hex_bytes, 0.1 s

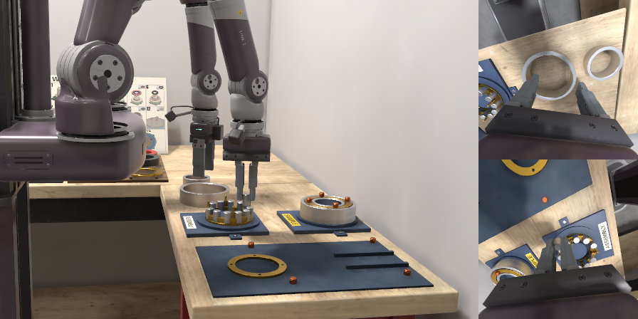R 25 299 1157, 2 100 -1, -100 2 7, 15. L -80 310 1443, 0 100 0, 22 0 97, 73. Base. Camera 390, 1 19 98, 100 -4 0

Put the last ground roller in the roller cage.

74F8EE803800800800E5D800800800800800800388800800800
